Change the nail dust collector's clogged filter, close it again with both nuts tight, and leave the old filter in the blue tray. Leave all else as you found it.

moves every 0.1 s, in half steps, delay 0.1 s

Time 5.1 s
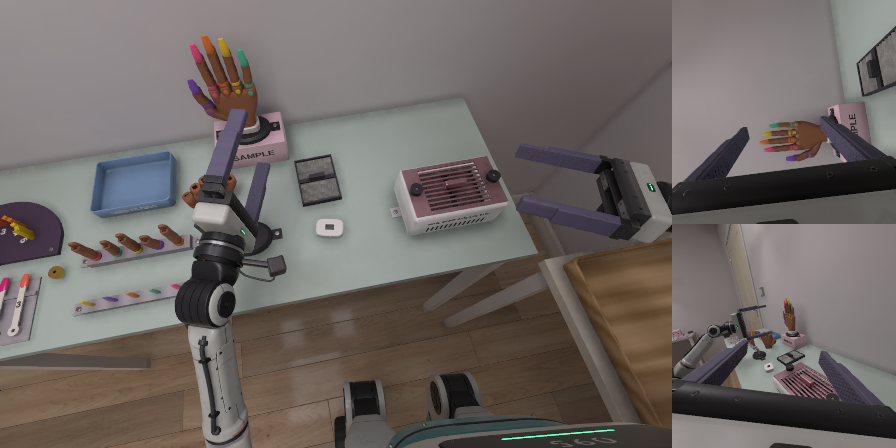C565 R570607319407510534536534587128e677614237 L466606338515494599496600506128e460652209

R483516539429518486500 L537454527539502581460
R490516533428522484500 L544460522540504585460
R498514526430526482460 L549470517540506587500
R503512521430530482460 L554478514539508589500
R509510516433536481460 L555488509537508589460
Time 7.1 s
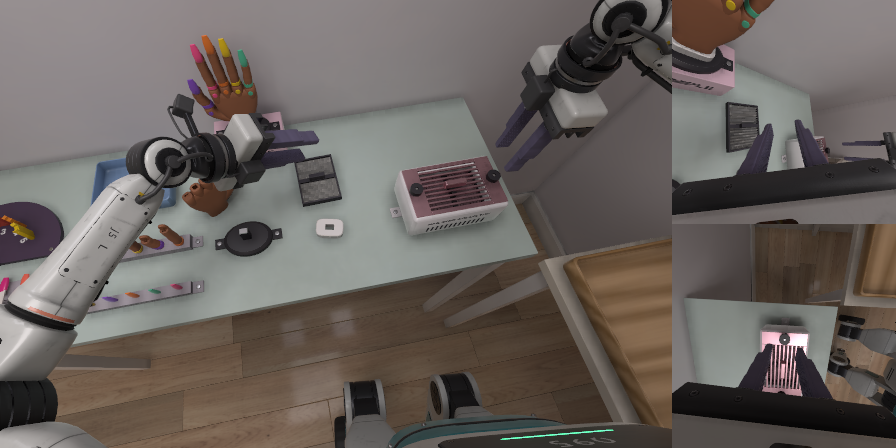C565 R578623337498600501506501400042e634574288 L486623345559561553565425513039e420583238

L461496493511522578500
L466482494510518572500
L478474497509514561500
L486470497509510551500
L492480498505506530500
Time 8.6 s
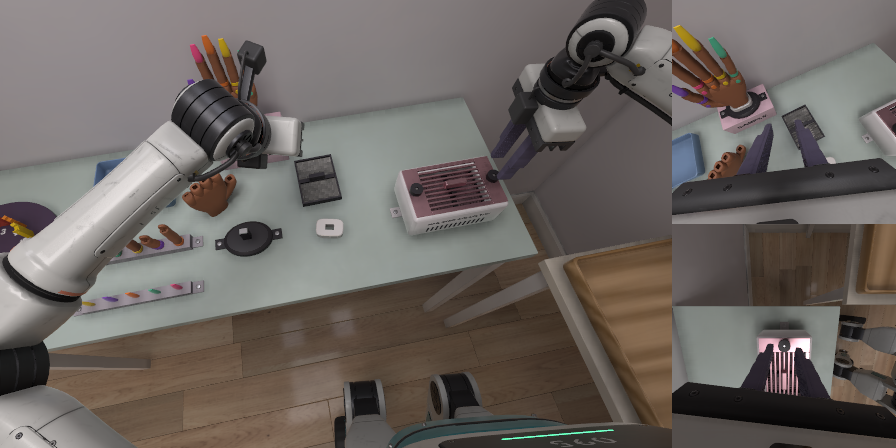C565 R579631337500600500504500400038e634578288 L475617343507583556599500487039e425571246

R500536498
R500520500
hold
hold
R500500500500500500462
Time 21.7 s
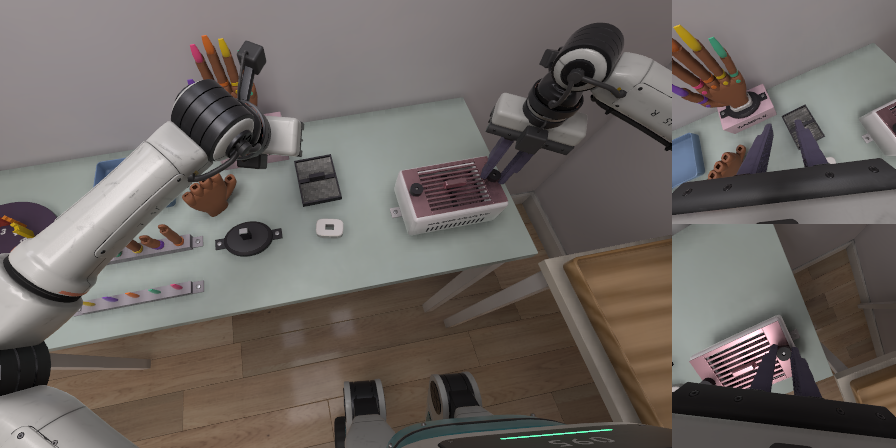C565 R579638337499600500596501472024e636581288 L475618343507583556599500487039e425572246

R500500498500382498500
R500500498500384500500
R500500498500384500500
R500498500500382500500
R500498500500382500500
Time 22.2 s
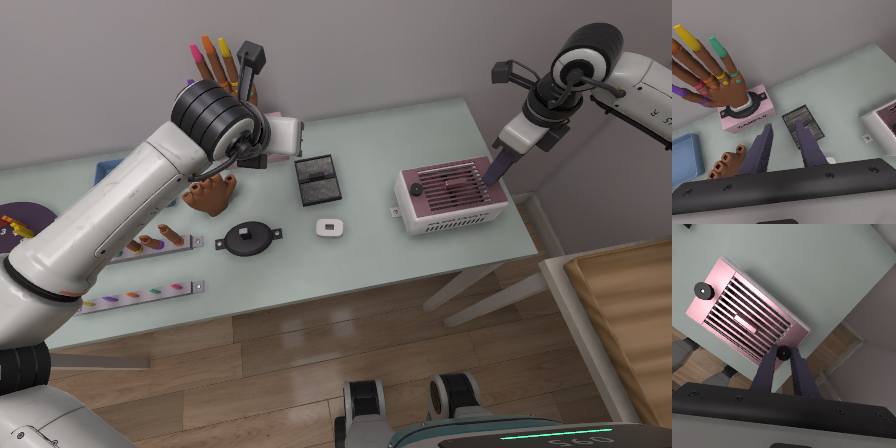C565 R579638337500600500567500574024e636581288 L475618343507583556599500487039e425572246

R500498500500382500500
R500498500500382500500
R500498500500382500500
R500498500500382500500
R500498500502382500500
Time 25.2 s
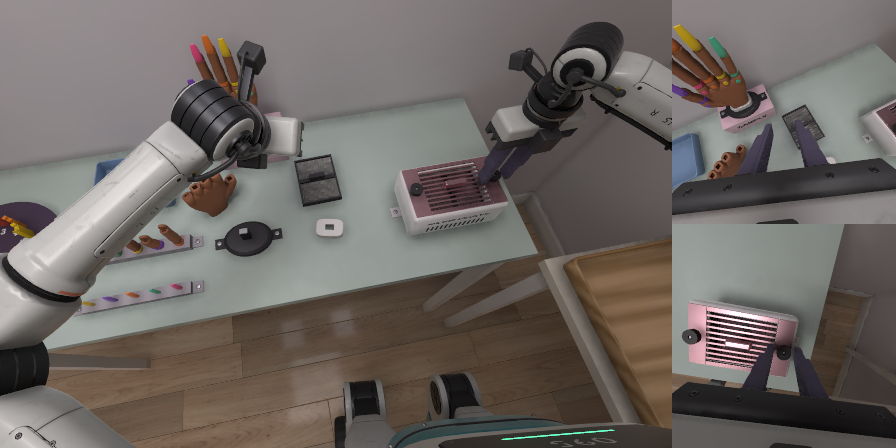C565 R579638337500600500599500511036e635581288 L475618343507583556599500487039e425571246

R500500500500618500500
R500500500500618500500
R500500500500618500500
R500500500500616500500
R500500500500608500464
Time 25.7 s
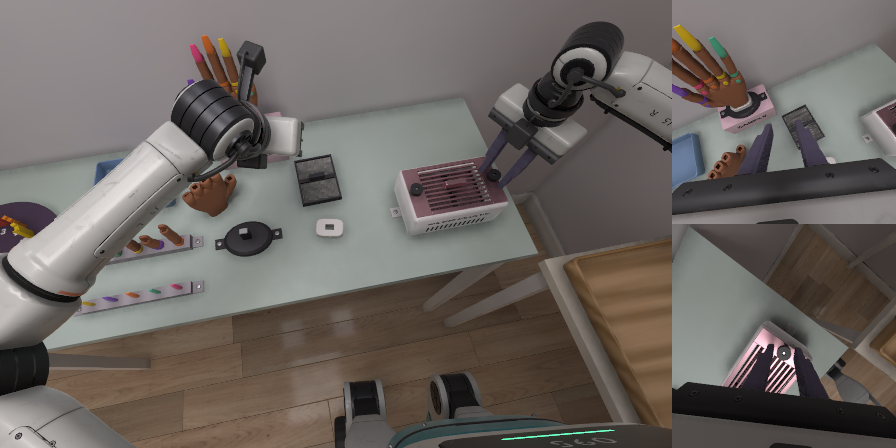C565 R579638337500600500552500415036e635582288 L475618343507583556599500487039e425571246

R500500500500568500500
R500500500500524500500
hold
hold
R500500500
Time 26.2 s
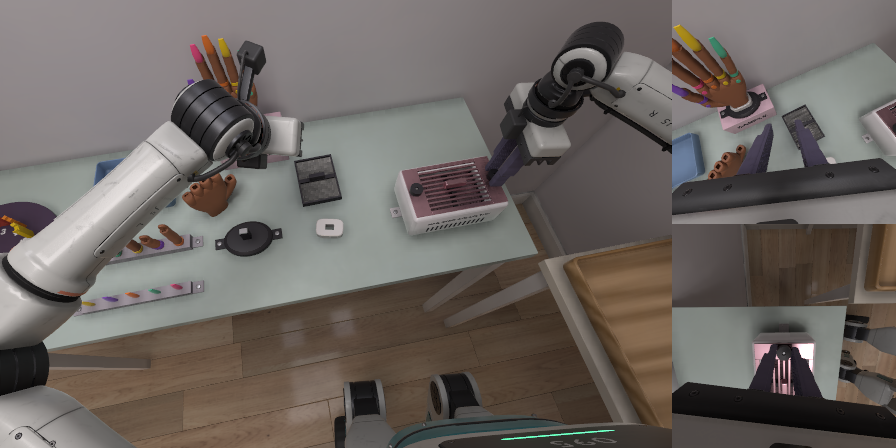C565 R579638337500600500503500400025e635582288 L475618343507583556599500487039e425571246

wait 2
R500500500500450500500
R500500500500400500500
R500500500500384500500
R500500500500384500500
R500498500500382500500
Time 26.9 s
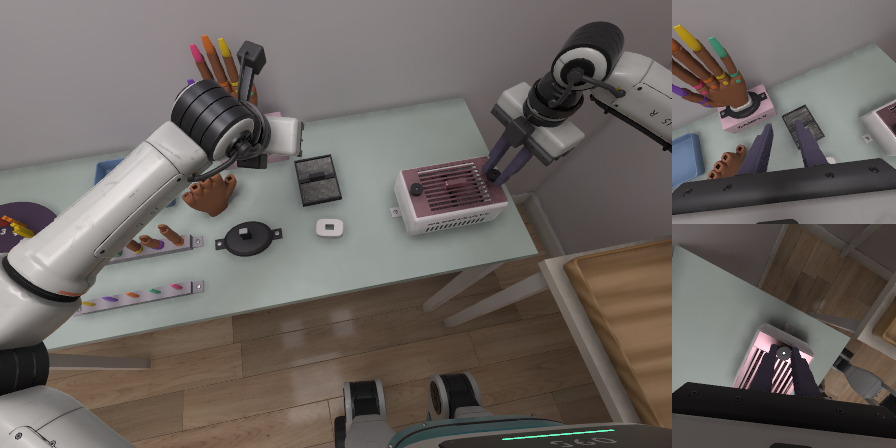C565 R579638337500600500558500419025e635582288 L475618343507583556599500487039e425571246

R500498500500382500500
R500498500500382500500
R500498500500382500500
R500498500500384500500
R500498500500384500500
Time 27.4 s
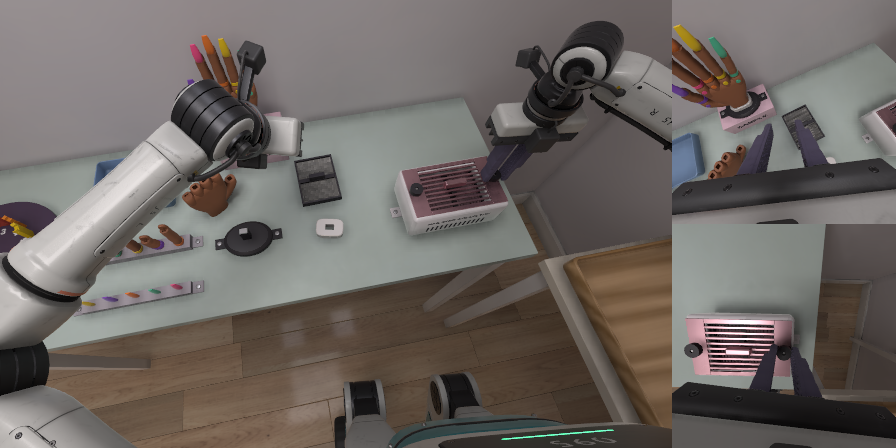C565 R579638337500600500599500517025e635581288 L475618343507583556599500487039e425571246

R500496500500382500500
R500496500502382500500
R500496500502382500500
R500496500500382500500
R500496500500382500500
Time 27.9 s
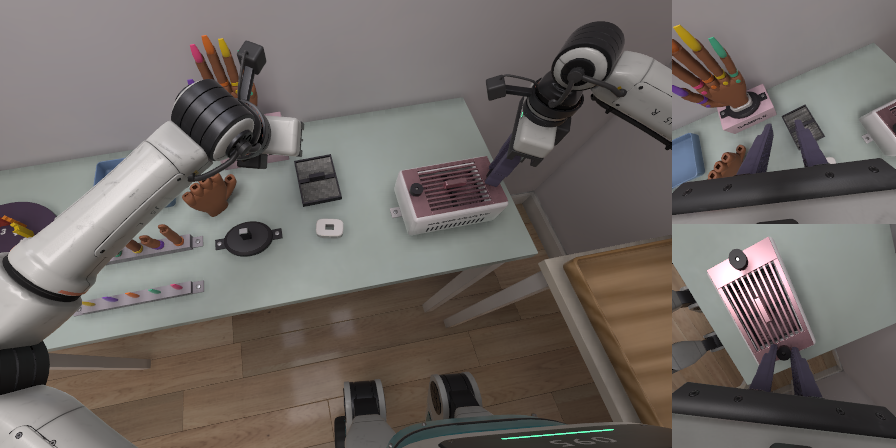C565 R579638337500600500528500596025e636581288 L475618343507583556599500487039e425571246

R500496500500382500500
R500494500500382500500
R500494500502384500500
R500494500502384500500
R500494500500382500500
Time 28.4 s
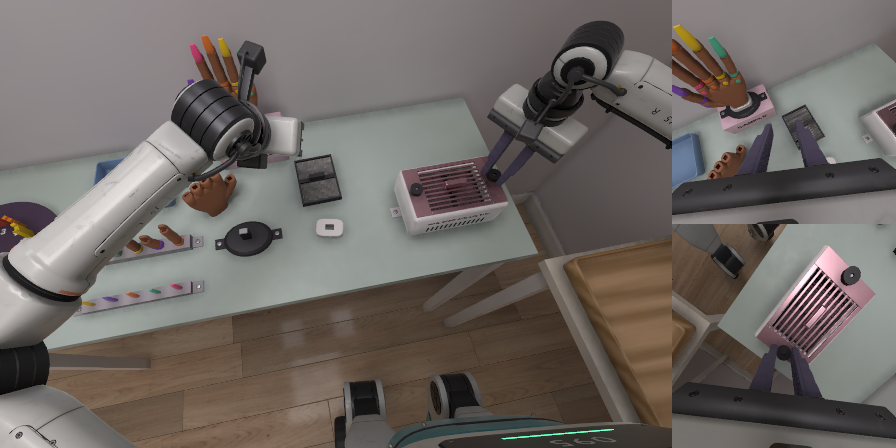C565 R579638337500600500426500567025e636580288 L475618343507583556599500487039e425571246

R500494500500382500500
R500500498500390500500
R500502500500432500500
R500502500500476500500
hold
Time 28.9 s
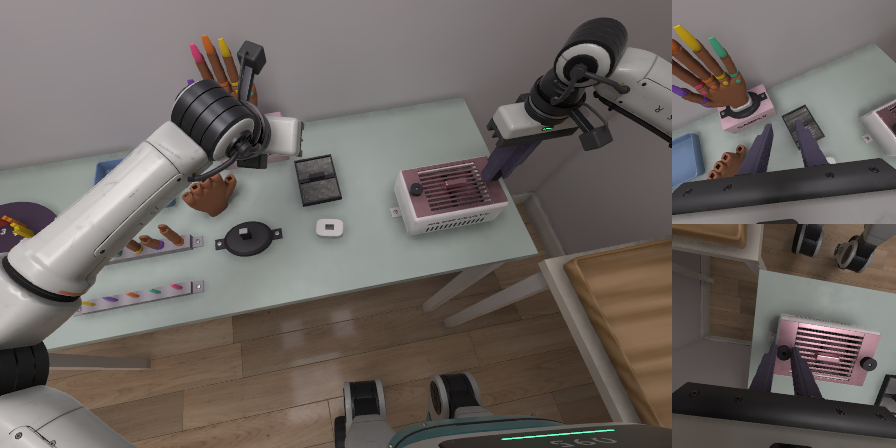C565 R579637337500600500402500478025e636580288 L475618343507583556599500487039e425571246

hold
R502480500
R500460498500508500500
R499460485500538500500
R498472475500572500500
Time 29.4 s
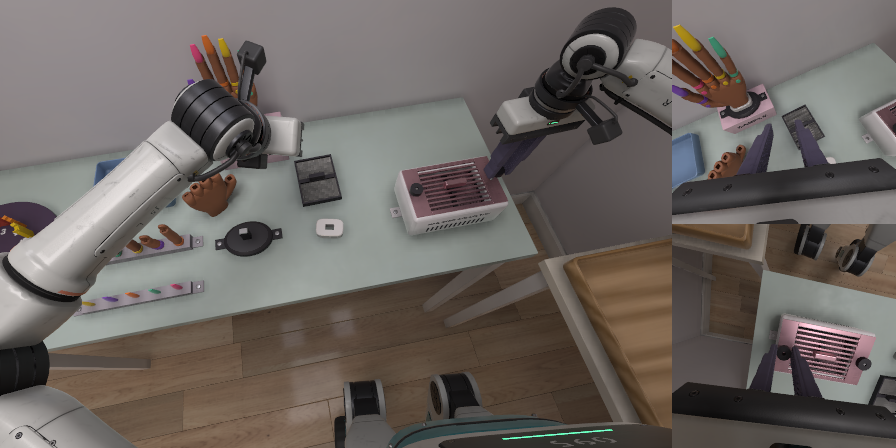C565 R579633337499600500402499478025e635578288 L475618343507583556599500487039e425571246

R497486469500590500500
R495496466498598500500
R496500464498600500500e516494493
R497500467498600500500
R497500467500600502500
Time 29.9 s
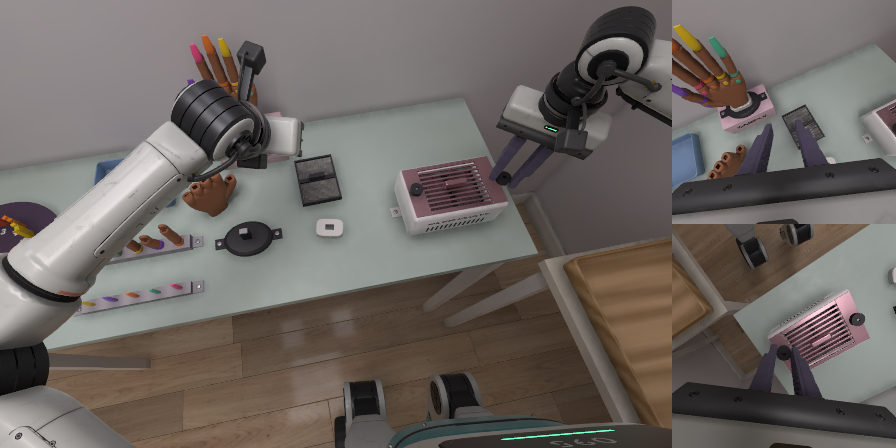C565 R578629328500600500418500557025e639576287 L475618343507583556599500487039e425571246

R496502464500600502500
R496500464500600500500
R495500466498600500500
R497500467498602500500
R497502467500602502500
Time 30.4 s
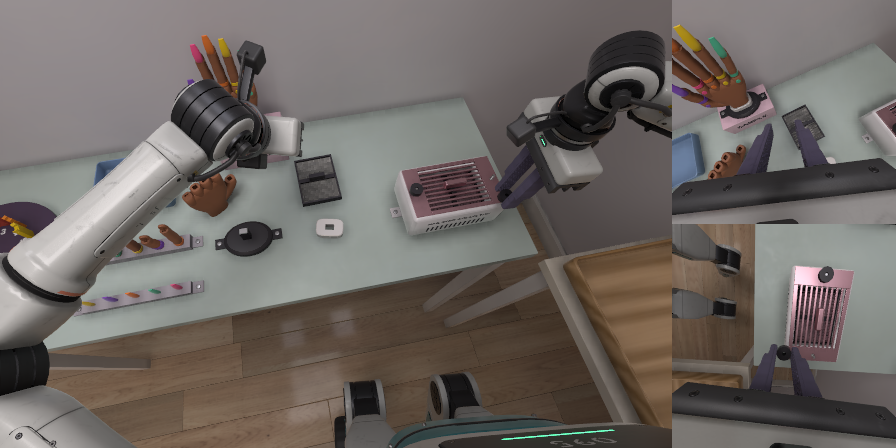C565 R577629319500600501499499600025e643576285 L475618343507583556599500487039e425571246

R495506466500600500500
R495516466498596500500
R498542475498576500500
R500568484500552500500e513524495
R500586492500526502500
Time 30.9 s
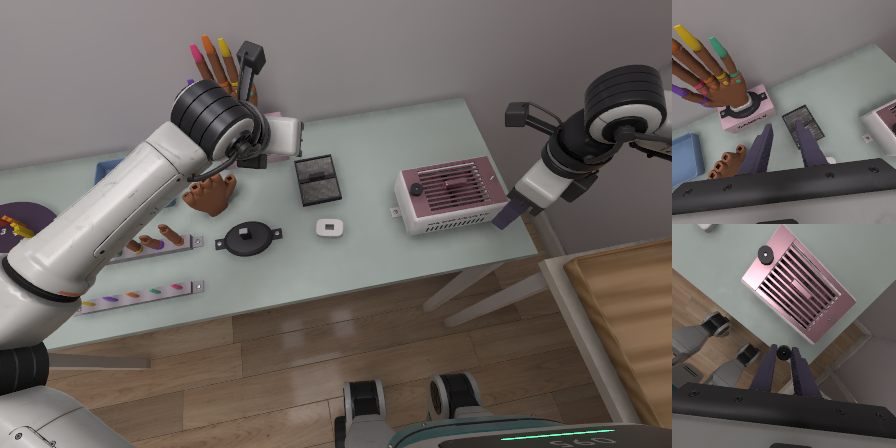C565 R576634310500600500576500565025e645577284 L475618343507583556599500487039e425571246

R498588498500508500500
R498576500500502500500
R500558500
R500542500
R500532500502500500517
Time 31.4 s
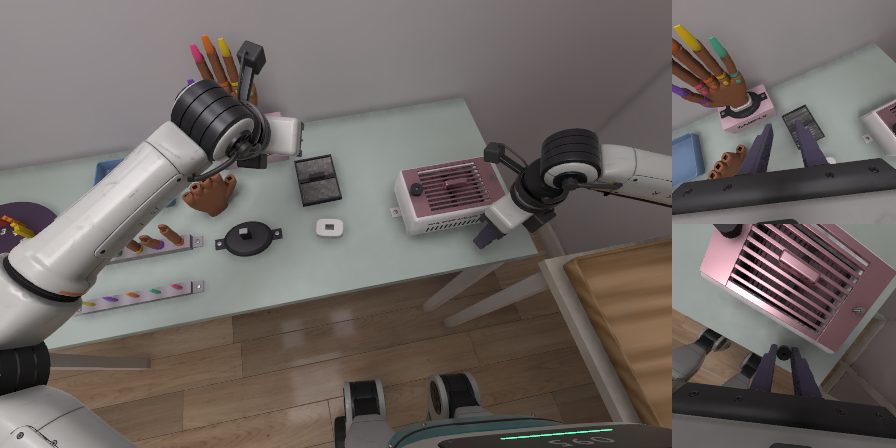C565 R576655309500600500584500555025e646587283 L475618343507583556599500487039e425572246

R500518502
hold
hold
hold
hold
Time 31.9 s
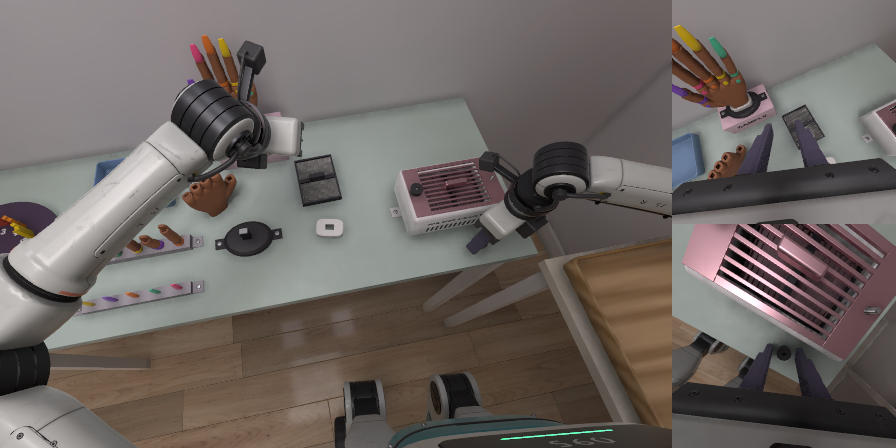C565 R576659309500600500584500555042e646589283 L475618343507583556599500487039e425572246

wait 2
R500474500
R500446500
R500420500
R500408500
R493402505498512500500
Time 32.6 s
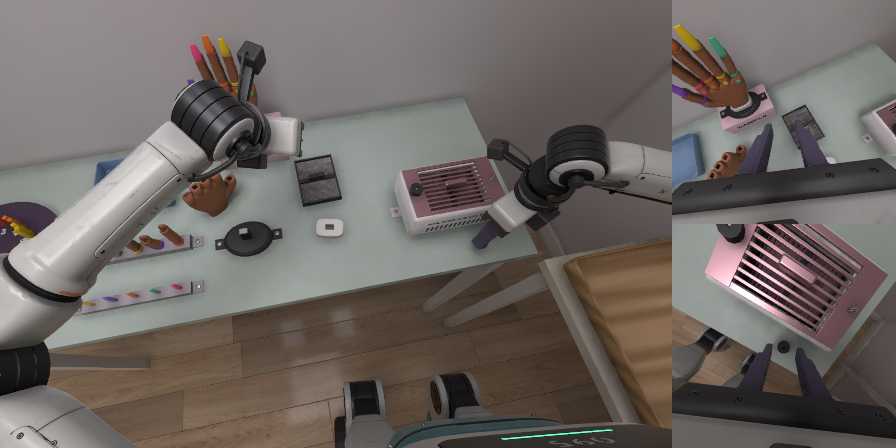C565 R576649309500600501584500555042e646584283 L475618343507583556599500487039e425572246

R482408508498528500500
R461438520500556500500e460460515
R444472530500584500500
R437492535498598500500
R434500536500600500500
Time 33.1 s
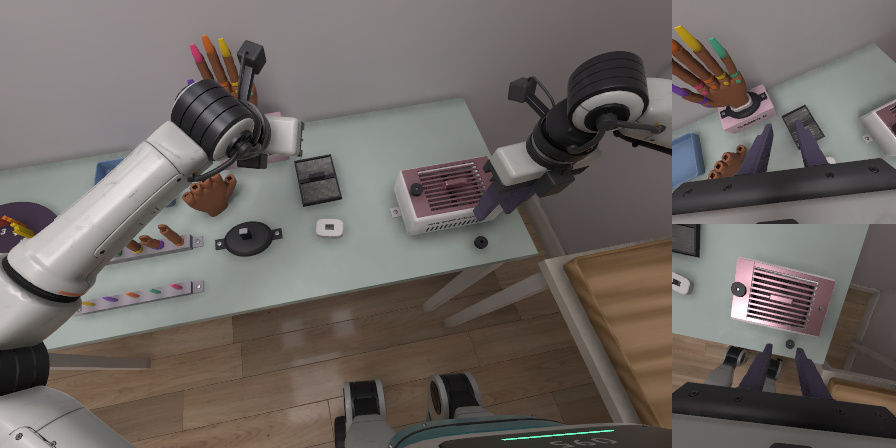C565 R568629314500600500599500516042e637573287 L475617343507583556599500487039e425571246

R436500537502600500500
R437500535502600500500
R437500535502598500500
R437500535502596500500
R441498534502592500500
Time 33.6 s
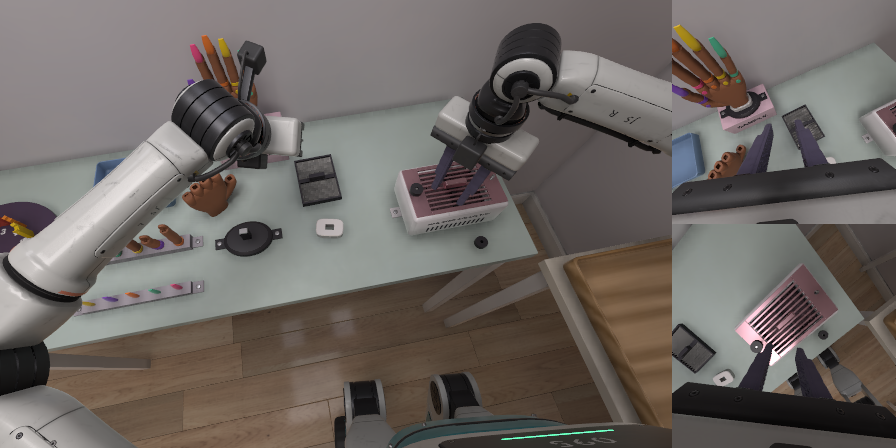C565 R550629324500600500570500429042e617571291 L475618343507583556599500487039e425571246

R448498529500578500500
R470500516502546500500
R491502504502516500500
hold
hold
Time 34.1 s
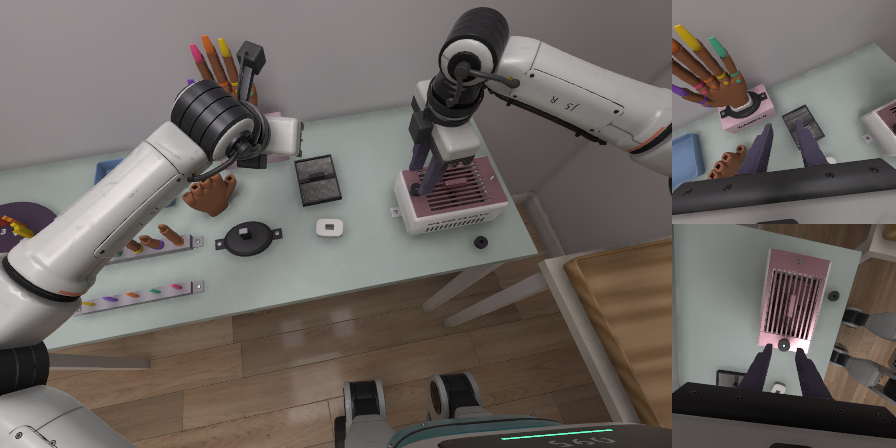C565 R540629330500600500521500402042e603570291 L475618343507583556599500487039e425571246

R500522500500500502496
R502544500
R502548500
R500538500
R500522500
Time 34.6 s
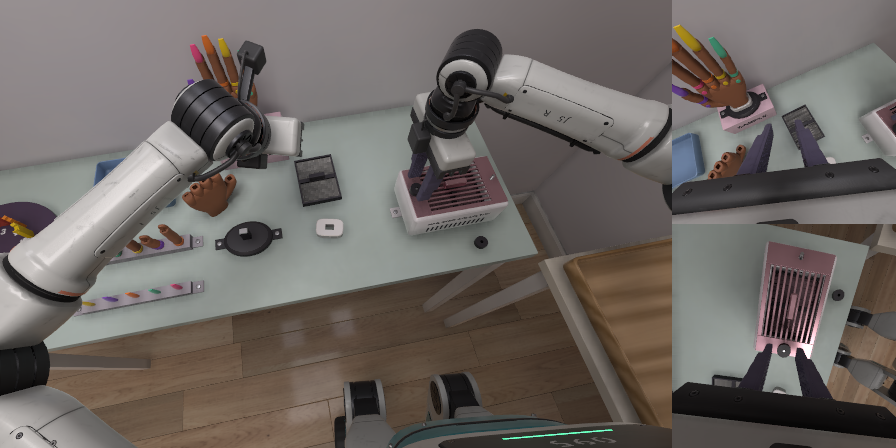C565 R540636330500600500521500402038e605574292 L475618343507583556599500487039e425571246

hold
hold
R500500500500500500462
hold
hold
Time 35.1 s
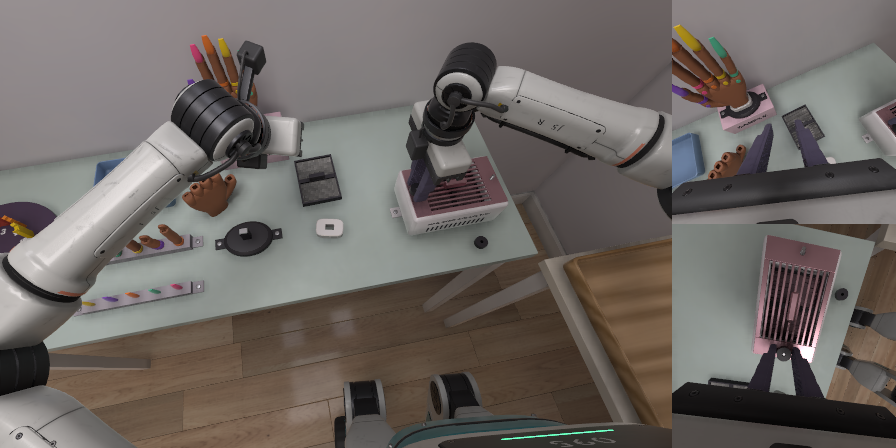C565 R540639330499600500521500402025e605576292 L475618343507583556599500487039e425571246

hold
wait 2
R500500500500452500500
R500500500502402500500
R500500500502384500500
R500500500502382500500
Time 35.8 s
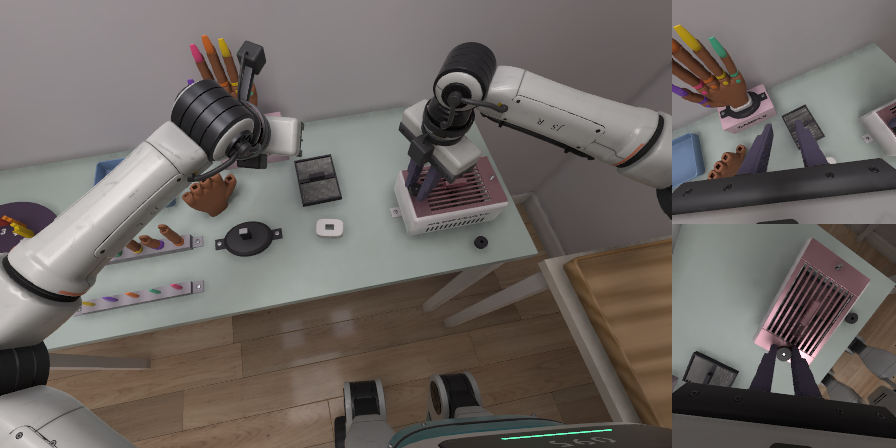C565 R540639330499600500563500423025e605576292 L475618343507583556599500487039e425571246

R500500500502382500500
R500500500502382500500
R500500498502382500500
R500500498500382500500
R502500498500382500500
